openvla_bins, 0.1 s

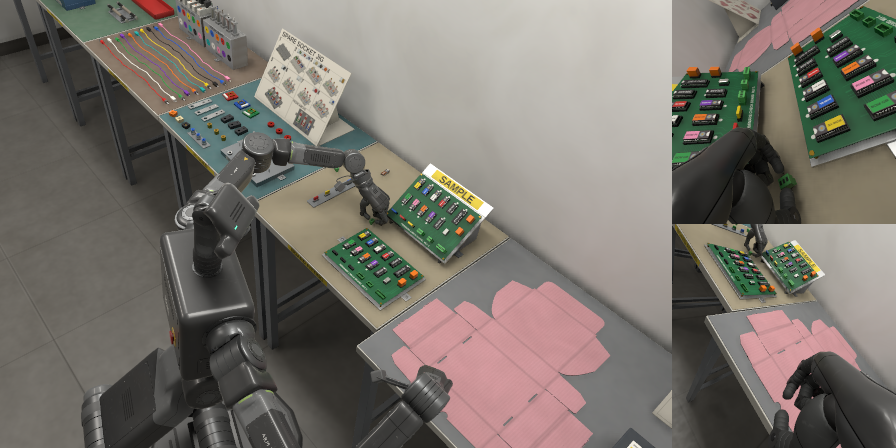R 189 397 1310, -5 71 71, 40 -63 66, 5, tips 18 32 107, 18 61 108, 7 44 75, -10 40 66, -21 39 59. L 122 -8 1917, -5 71 71, -82 -43 37, 9, tips 18 -30 107, 18 -64 108, 6 -44 74, -10 -40 66, -21 -39 59. Base. Camera 1346, 5 -71 -70

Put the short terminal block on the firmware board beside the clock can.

128 128 128 128 128 128 15 128 128 128 128 128 128 128 128 128 128 128 128 128 128 128 128 128 128 128 128 128 24 128 128 128 128 129 128 128 128 128 128 128 128 128 128 128 128 128 128
